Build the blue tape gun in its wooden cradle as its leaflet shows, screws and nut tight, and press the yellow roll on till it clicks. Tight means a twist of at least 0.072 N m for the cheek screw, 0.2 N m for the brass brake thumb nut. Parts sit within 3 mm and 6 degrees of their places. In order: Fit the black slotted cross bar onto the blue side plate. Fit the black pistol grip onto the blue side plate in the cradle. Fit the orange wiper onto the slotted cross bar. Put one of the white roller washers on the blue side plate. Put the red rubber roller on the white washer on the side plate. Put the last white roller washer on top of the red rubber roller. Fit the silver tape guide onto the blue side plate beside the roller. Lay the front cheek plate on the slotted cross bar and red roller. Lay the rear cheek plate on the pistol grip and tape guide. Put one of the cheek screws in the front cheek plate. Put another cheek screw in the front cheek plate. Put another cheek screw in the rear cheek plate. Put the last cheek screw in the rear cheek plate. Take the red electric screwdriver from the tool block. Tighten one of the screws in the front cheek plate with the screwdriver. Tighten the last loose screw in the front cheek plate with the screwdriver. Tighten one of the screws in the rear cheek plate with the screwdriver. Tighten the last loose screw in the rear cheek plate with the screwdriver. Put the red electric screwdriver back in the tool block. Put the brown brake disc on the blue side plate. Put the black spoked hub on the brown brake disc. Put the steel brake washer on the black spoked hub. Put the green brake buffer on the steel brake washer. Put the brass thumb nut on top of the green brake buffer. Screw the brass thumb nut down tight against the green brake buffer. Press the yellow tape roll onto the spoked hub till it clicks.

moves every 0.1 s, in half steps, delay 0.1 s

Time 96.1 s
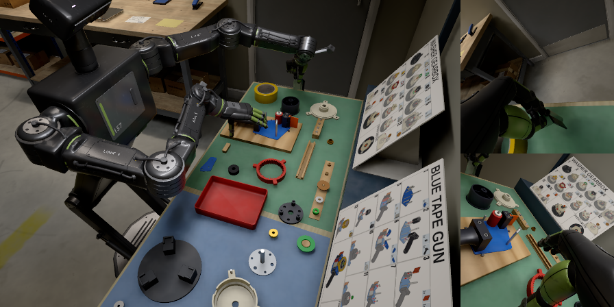C544 R504669452525597505594474520096t515488623i521606624m504606625r487607622l472604602e453632368 L563682544500600500512500401000t516459624i524447625m506446625r490459557l479460552e490618526

L496450498500502500500t500486495r499499499l500499499
L496438498501514499500
L493438495501528499500
L489448494500540500500
L488458489500548500500
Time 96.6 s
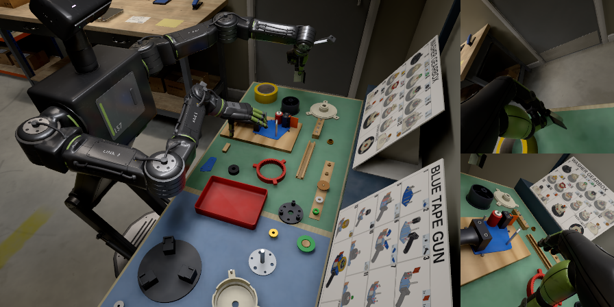C544 R504669452525597505594474520096t515488623i521606624m504606625r487607622l472604602e453632368 L563670544500600500502500400000t516459624i524447625m506446625r490458556l478458551e487613531

L484466482501552499500
L482470476501554499500
L479478473500554500500e456496544
L476484470500552500500
L474490467500552500500
